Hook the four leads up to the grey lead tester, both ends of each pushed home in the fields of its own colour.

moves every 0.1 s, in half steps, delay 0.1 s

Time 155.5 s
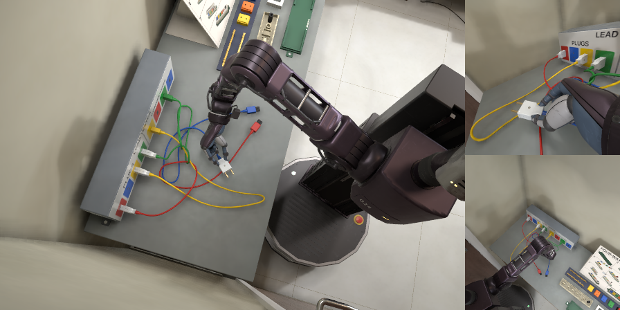C574 R508759316543553428411512456006t513525604i513550606m506537555r492533550l482533544e526672346

R465478484481534466500t504531485i506469482m500501498r500501498l500501499e507506517
R467482484481534466500t504534483i507467480e509502518
R469484485481534466500t505533484i507468481r500501499l500501499
R469488483481534466500t505534483i507467480r500501499
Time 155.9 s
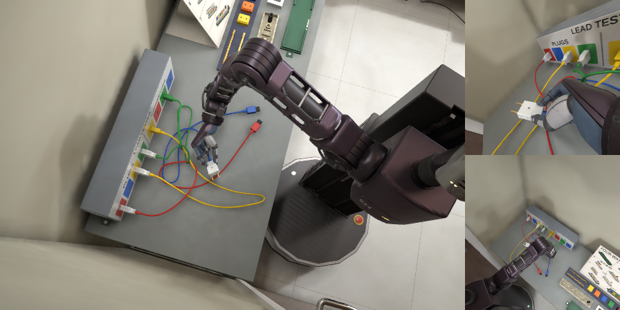C574 R501754313535533412408529474006t512526604i514550605m506538553r492534548l482534543e527673348

R470490481483534465500t504527488i505473486
R472492480483536465500t503519493i503481491m500500499r500501499l500501499
R475492482483536467500t502518494i503481492
R475494482483536467500r500501499
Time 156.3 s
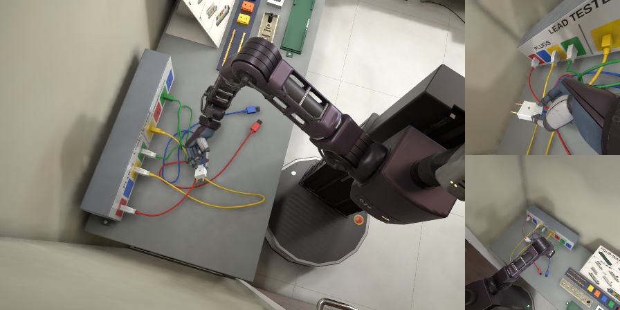C574 R494752309518514403413549491006t512525604i518550606m506538552r492535547l482535542e527673348

R476496481483536467500
R476496479483536467500i493484494l500499501
R476498479483536467500
R475498478483538467500
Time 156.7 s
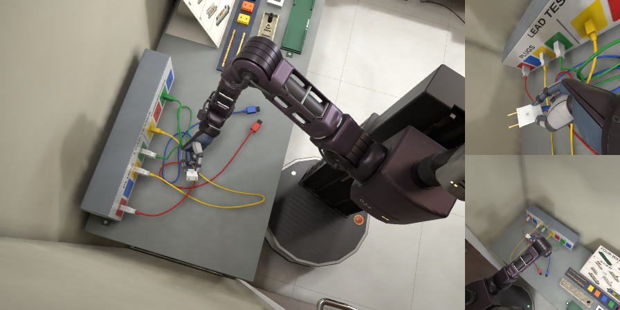C574 R488750306494500400426568504003t507528603i520549606m506538552r492536546l481535542e528672348

R478500479484538469500t507517495i498480491m500500501
R477500477484538469500
R477502477484538469500e497500495
R477504477484538469500e497500495
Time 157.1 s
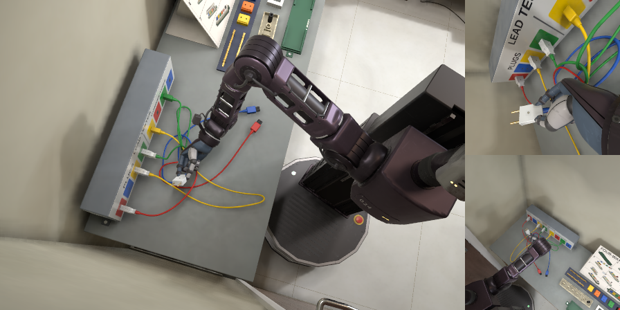C574 R482750302468493406445583512003t506528603i519549606m506538553r492536546l481535543e528672348

R477508477484538469500e494504493
R477508477482538470500
R475510478482538470500
R475512478482538470500
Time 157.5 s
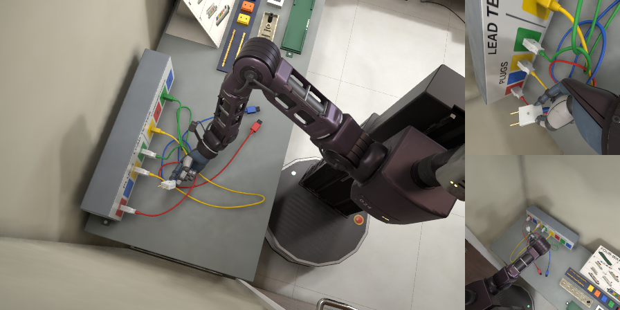C574 R476752298442491419468594513003t506528603i520549606m506538553r492536546l481535543e527673347

R475514478482538472500
R474516478482538472500e480508472
R474518480485536473500
R474524480488532478500
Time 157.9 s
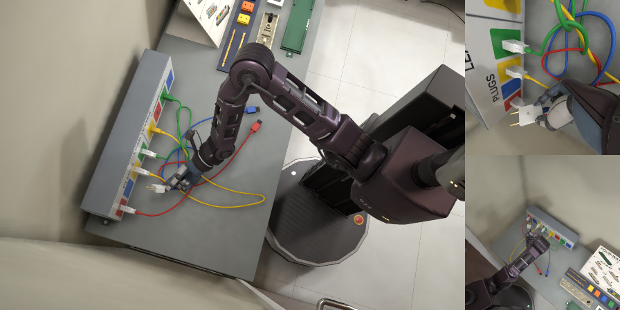C574 R470755294422496437490599506003t506528603i520549606m506538553r492536546l481535543e523674342

R471528483490522486500
R470532487494512491500
R473530491
R482524494
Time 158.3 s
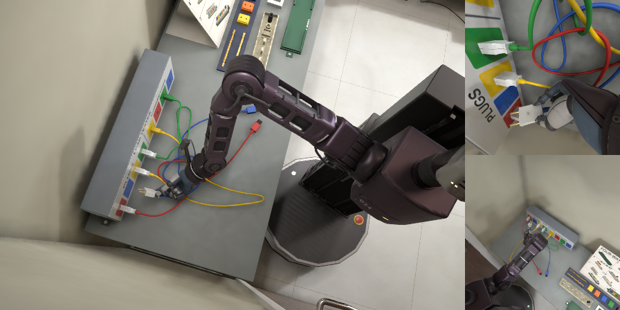C574 R464761292414500449500600500003t506528603i520549606m506538553r492536546l481535543e520681341

R491512496
hold
R499498498
hold
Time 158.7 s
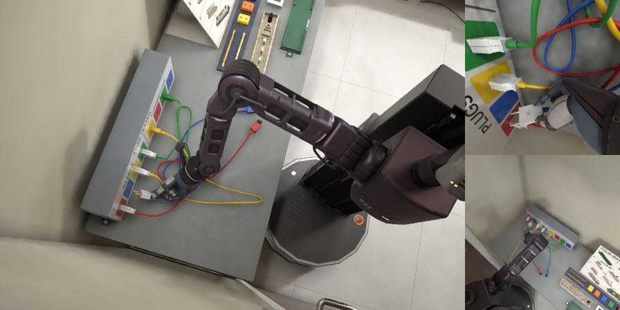C574 R462763291414500449500600500003t506528603i520549606m506538553r492536546l481535543e519683341

hold
R500500500t508514496i496484493
Rt508512498i496486495
Rt508510498i497487495
Rt507510498i500487496
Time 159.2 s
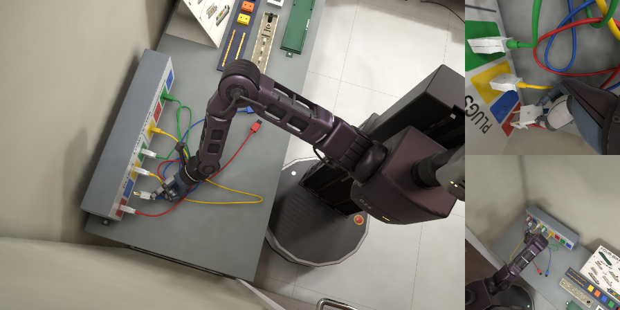C574 R462763291414500449500600500005t506527604i514551607m506538553r492536546l481535543e519683341

Rr499500501
Rt506509498i501487496
Ri502487496m500499501r500500502l501500501
Rt506508498m500499502
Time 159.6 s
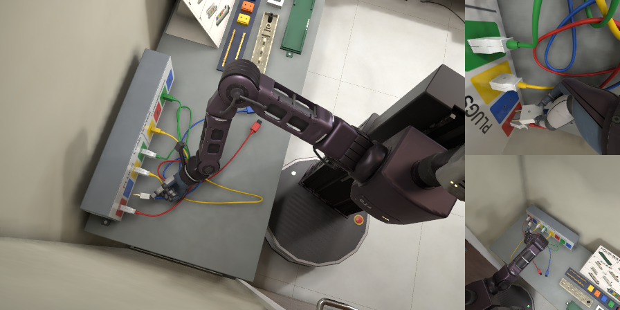C574 R462763291414500449500600500006t507527604i513552607m506538553r491536546l481535543e519683341

Rt506508499i502488497r500500502
Rt506507499l500500501
Rm500500501r500500502
R499498498497504495500t506507499i501487496e498498494
